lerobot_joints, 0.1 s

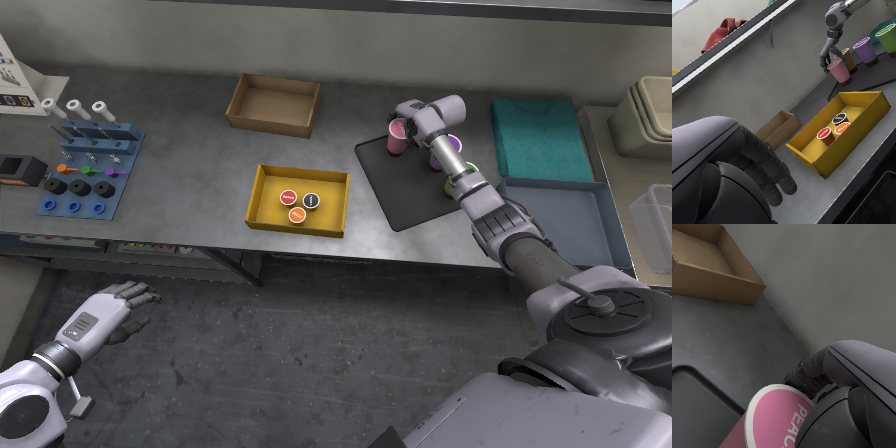R joints 19 32 68 31 -49 -1, 571 -550 943, 7 -1 -100, 98 -18 7, 82, tips 14 -5 124, 25 93 126, 5 91 125, -15 90 122, -36 87 109. L joints 5 33 119 72 -76 -37, 467 241 1079, 15 -26 -95, -48 83 -30, 30, tips 15 -24 124, 22 -70 126, 5 -69 126, -13 -70 121, -33 -70 109. Torso joints 598. Base. Head -36 69. Camera 205 -33 1685, 29 -21 -93, -59 -81 0
{"right_j1.pos": 19.2, "right_j2.pos": 32.1, "right_j3.pos": 68.2, "right_j4.pos": 30.8, "right_j5.pos": -49.5, "right_j6.pos": -1.0, "right_grip.pos": 85, "right_thumb_x.pos": 14.4, "right_thumb_y.pos": -4.5, "right_thumb_z.pos": 124.5, "right_index_x.pos": 24.7, "right_index_y.pos": 93.3, "right_index_z.pos": 125.8, "right_middle_x.pos": 5.0, "right_middle_y.pos": 91.1, "right_middle_z.pos": 125.4, "right_ring_x.pos": -14.7, "right_ring_y.pos": 90.3, "right_ring_z.pos": 121.6, "right_little_x.pos": -36.4, "right_little_y.pos": 86.5, "right_little_z.pos": 109.4, "left_j1.pos": 5.2, "left_j2.pos": 32.7, "left_j3.pos": 119.4, "left_j4.pos": 72.4, "left_j5.pos": -76.2, "left_j6.pos": -37.1, "left_grip.pos": 31, "left_thumb_x.pos": 14.8, "left_thumb_y.pos": -24.4, "left_thumb_z.pos": 124.4, "left_index_x.pos": 22.5, "left_index_y.pos": -69.7, "left_index_z.pos": 125.9, "left_middle_x.pos": 5.0, "left_middle_y.pos": -69.1, "left_middle_z.pos": 125.7, "left_ring_x.pos": -12.8, "left_ring_y.pos": -69.6, "left_ring_z.pos": 121.4, "left_little_x.pos": -32.9, "left_little_y.pos": -70.3, "left_little_z.pos": 109.4, "t1.pos": 597.7, "forward.pos": 0.0, "left.pos": 0.0, "turn_left.pos": 0.0, "pan.pos": -36.2, "tilt.pos": 68.8}

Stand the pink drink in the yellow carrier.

{"right_j1.pos": 19.3, "right_j2.pos": 32.1, "right_j3.pos": 68.2, "right_j4.pos": 30.7, "right_j5.pos": -49.5, "right_j6.pos": -1.0, "right_grip.pos": 81, "right_thumb_x.pos": 14.6, "right_thumb_y.pos": -3.9, "right_thumb_z.pos": 124.7, "right_index_x.pos": 24.7, "right_index_y.pos": 90.3, "right_index_z.pos": 125.8, "right_middle_x.pos": 5.0, "right_middle_y.pos": 86.1, "right_middle_z.pos": 125.4, "right_ring_x.pos": -14.7, "right_ring_y.pos": 85.3, "right_ring_z.pos": 121.6, "right_little_x.pos": -35.3, "right_little_y.pos": 81.0, "right_little_z.pos": 109.3, "left_j1.pos": 5.2, "left_j2.pos": 32.7, "left_j3.pos": 119.4, "left_j4.pos": 72.4, "left_j5.pos": -76.2, "left_j6.pos": -37.1, "left_grip.pos": 31, "left_thumb_x.pos": 14.8, "left_thumb_y.pos": -23.8, "left_thumb_z.pos": 124.7, "left_index_x.pos": 22.3, "left_index_y.pos": -69.1, "left_index_z.pos": 125.7, "left_middle_x.pos": 5.0, "left_middle_y.pos": -69.2, "left_middle_z.pos": 125.1, "left_ring_x.pos": -12.9, "left_ring_y.pos": -69.7, "left_ring_z.pos": 121.4, "left_little_x.pos": -32.8, "left_little_y.pos": -70.9, "left_little_z.pos": 109.4, "t1.pos": 597.7, "forward.pos": 0.2, "left.pos": 0.0, "turn_left.pos": 0.0, "pan.pos": -36.2, "tilt.pos": 68.8}
